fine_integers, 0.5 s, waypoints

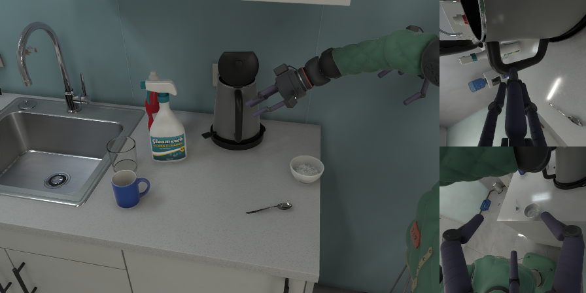R 289 -240 282, 75 52 -41, 55 -83 -7, 102. L 648 -215 188, 82 16 -55, -43 -45 -78, 30. Camera 527 748 772, 18 -78 -60, -98 -22 -1
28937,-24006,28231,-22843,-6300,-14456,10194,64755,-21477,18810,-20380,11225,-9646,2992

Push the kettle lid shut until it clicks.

28956,-24030,28224,-22852,-6306,-14472,10200,65870,-21935,25291,-16963,14627,-10241,1
